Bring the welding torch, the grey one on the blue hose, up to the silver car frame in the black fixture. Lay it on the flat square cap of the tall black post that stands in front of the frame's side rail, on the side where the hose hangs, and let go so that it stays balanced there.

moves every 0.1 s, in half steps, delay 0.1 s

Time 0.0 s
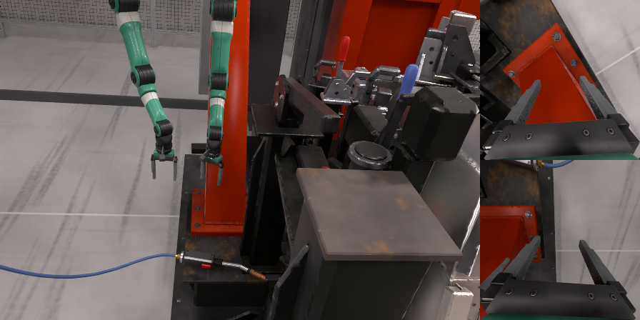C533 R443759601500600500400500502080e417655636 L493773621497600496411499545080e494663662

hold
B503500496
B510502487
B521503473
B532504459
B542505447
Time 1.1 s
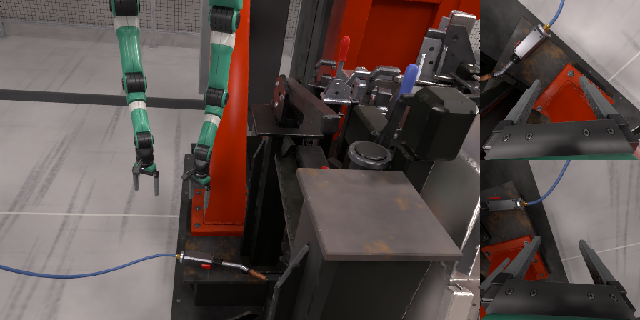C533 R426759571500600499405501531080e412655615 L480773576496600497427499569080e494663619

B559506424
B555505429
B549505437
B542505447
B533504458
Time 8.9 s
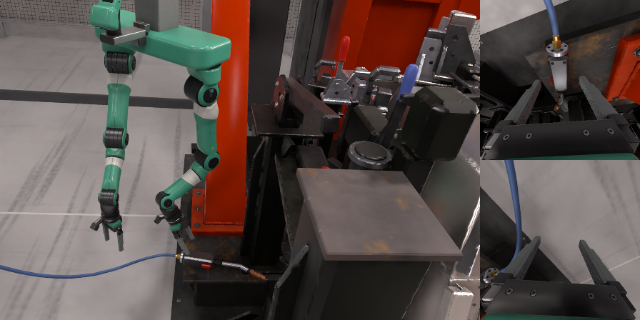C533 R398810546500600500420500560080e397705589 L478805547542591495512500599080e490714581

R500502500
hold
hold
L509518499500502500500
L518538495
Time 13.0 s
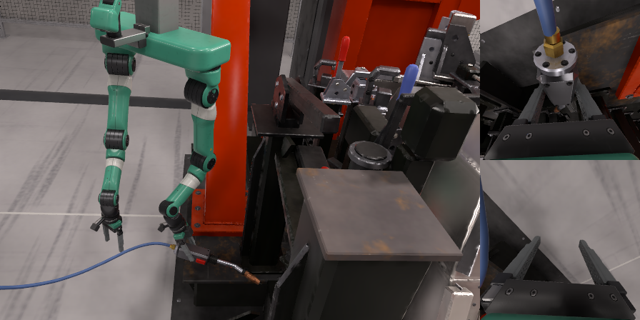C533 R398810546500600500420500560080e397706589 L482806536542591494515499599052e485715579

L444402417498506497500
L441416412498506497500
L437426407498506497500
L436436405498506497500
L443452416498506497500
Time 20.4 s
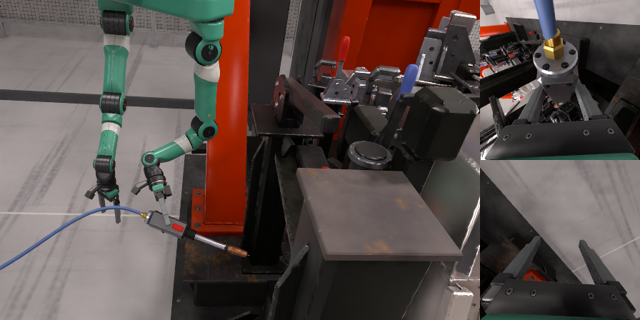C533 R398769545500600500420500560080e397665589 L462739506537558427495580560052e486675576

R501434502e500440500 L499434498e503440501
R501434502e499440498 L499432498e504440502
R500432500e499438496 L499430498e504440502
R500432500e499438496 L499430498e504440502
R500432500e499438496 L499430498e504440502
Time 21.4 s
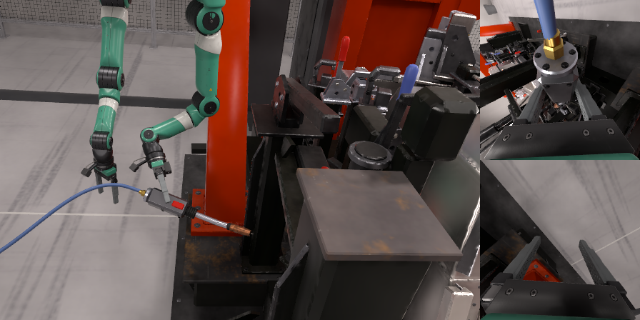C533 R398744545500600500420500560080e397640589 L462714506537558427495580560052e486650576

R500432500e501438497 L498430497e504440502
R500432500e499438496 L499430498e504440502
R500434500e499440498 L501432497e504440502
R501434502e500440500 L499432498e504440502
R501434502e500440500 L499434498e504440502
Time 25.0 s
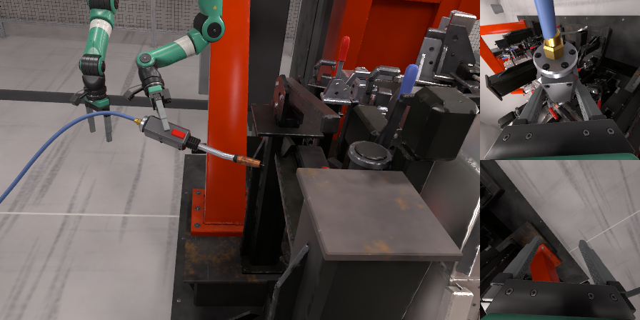C533 R398675545500600500420500560080e397572589 L462646506537558427495580560052e486582576

R501434502e500440500 L499432498e504440502
R499436503e500442500 L499434498e504440502
R498436501e499442503 L499434498e503440501
R500442500e500446507 L499440498e500440500
R500452500e500448500 L497450499e499448498
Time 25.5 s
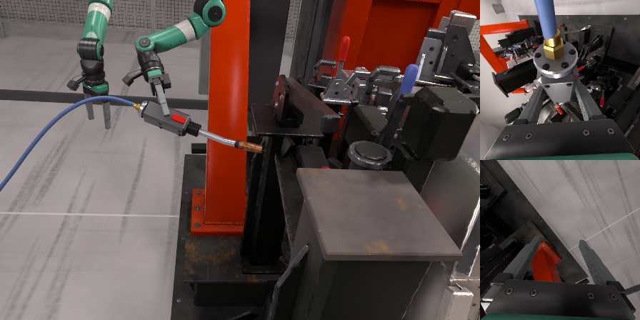C533 R398663545500600500420500560080e397559589 L462633506537558427495580560052e486569576

R501466502e502462499 L498462501e496462498
Re501478497
hold
R501498497
hold
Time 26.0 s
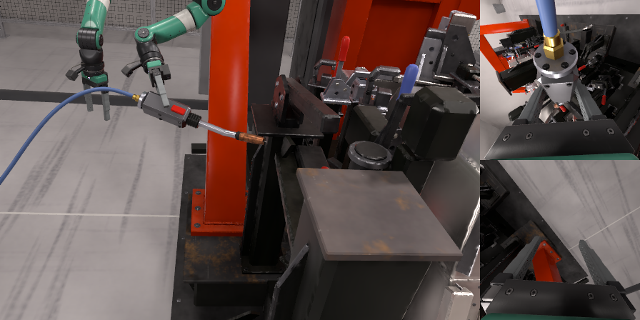C533 R398656546500600500420500560080e397552589 L462628506537558427495580560052e485562576

hold
L499492498
hold
B501503498
B506510490
B513522479
B520534468
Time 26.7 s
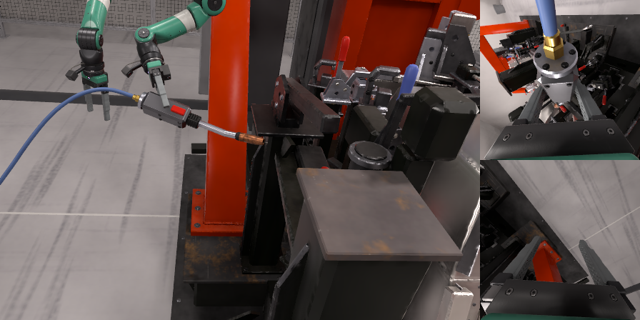C533 R398656545500600500421500561080e398552588 L462628505536558427496579561052e485562574

B526543460
B530550453
B533554449
B535556447
B534555448
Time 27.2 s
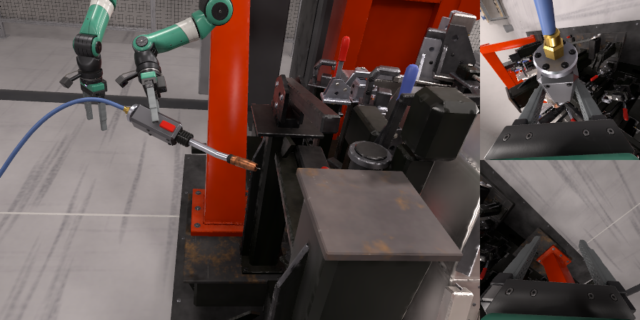C533 R402656528500600499431501572080e408552571 L459627478525557422505580560052e492562544

B532551451
B527544457
B522536465
B515526475
B508514487
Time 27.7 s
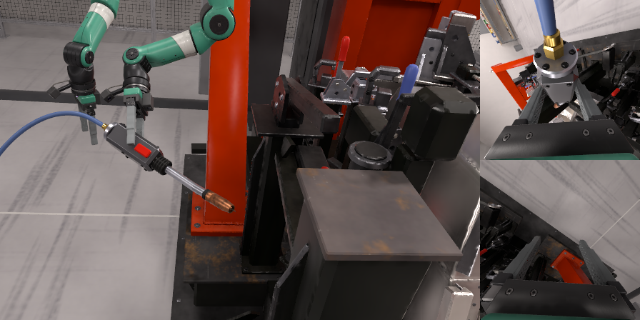C533 R402656508500600499443501582080e416552550 L451627450512557419515580559052e494562509

hold
hold
hold
hold
hold
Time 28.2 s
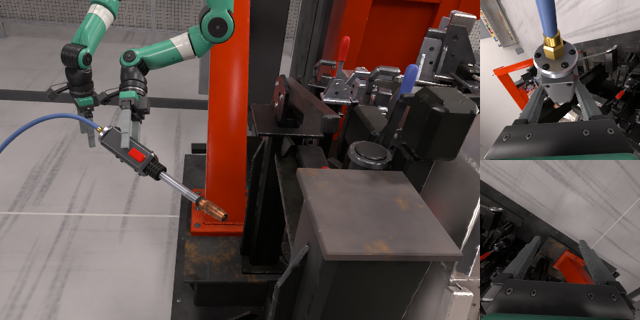C533 R402656506500600500445500584080e416552547 L449628446510558419516579558052e494562505

L500494500
hold
hold
hold
hold
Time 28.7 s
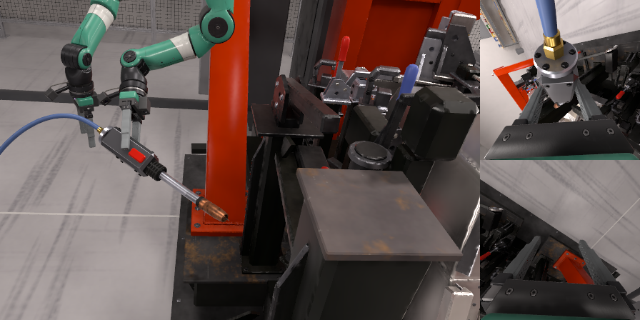C533 R402656506500600500445500584080e416552547 L449628446510558419516580558052e494562505

hold
hold
L501474487496500501500
L504452473494500499500
L509420451492500495500
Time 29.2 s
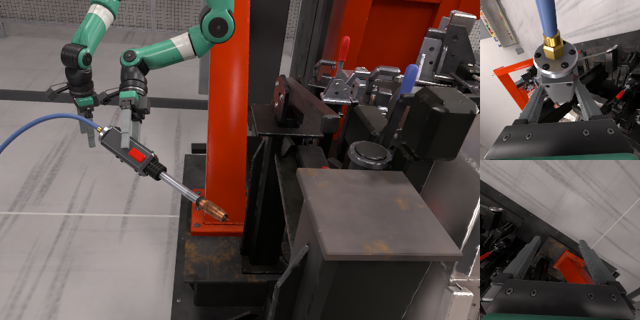C533 R402656506500600500445500584080e416552547 L449627446510558419517579558052e494562505

L509398437490500495500
L511382426488500493500
L514374422488500493500
L518372421488500493500
L524374420490500495500
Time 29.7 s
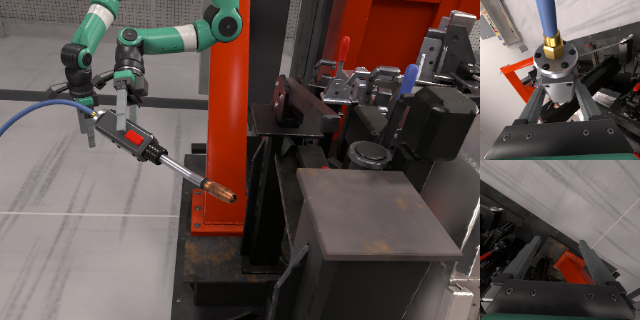C533 R402656506500600499445500584080e416552547 L452607433513554417521580556052e498561507

L533380419490500495500
L544386417491498497500
L555394416491498497500
L566400414491498497500
L578410414492500495500
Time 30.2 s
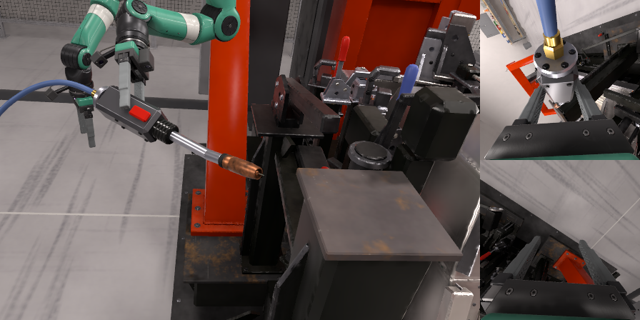C533 R402656506500600499445500584080e416552547 L461585416516551415525581553052e496561508

L586420416496500493500
L593430418505500490500
L596438421514500484500
L599448424522500479500
L597456430527500475500
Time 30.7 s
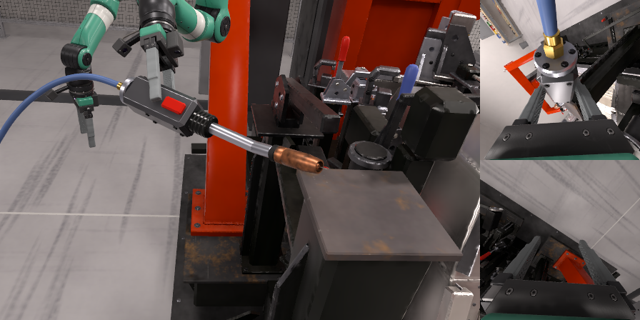C533 R402656506500600499445500584080e416552547 L480573400520555419532575558052e490562503

L600464433530500473500
L603468435532500472500
L611472433533500474500
L616476432533500474500
L620480432531502475500
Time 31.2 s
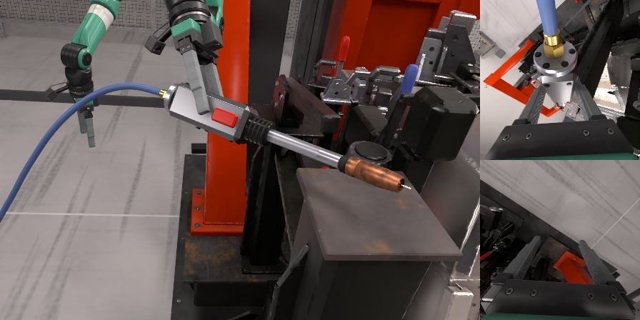C533 R402656506500600499445500584080e416552547 L502569387531569435545550574052e487558480

L621484433530502476500
L624488434528500477500
L623490437528500477500
L624492438526500478500
L623494439523500480500
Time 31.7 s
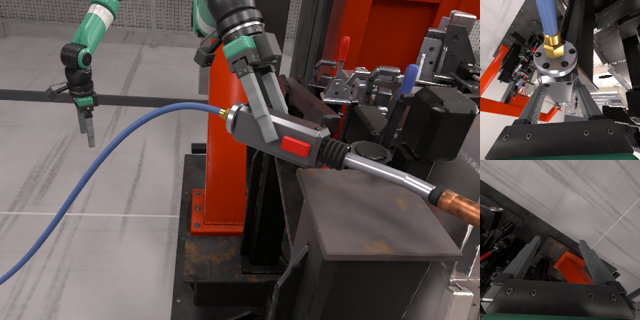C533 R402656506500600499445500584080e416552547 L528569375544576452552522583052e494547460

L613496443520500482500
L599496450516500485500
L576494460511500488500
L556492469509500492500
L534488478
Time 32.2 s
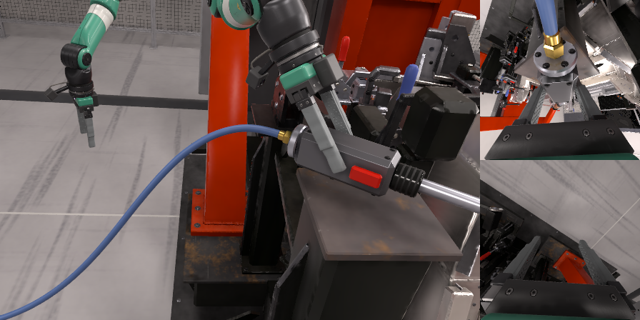C533 R402656506500600499445500584080e416552547 L550571366553577465553502585052e503533446

hold
hold
hold
hold
hold
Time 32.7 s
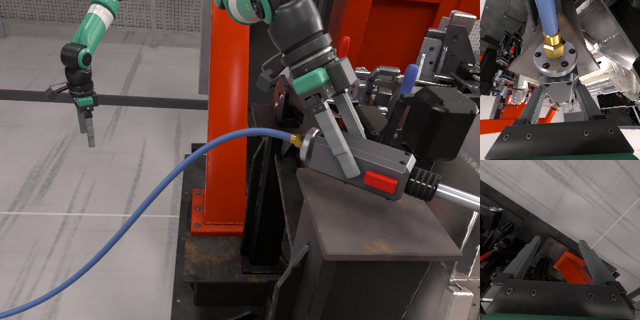C533 R402656506500600500445500584080e416552547 L553571364554577466553500585052e505529443

L498490494497500499500
L500488493
L499486491499500498500
hold
hold
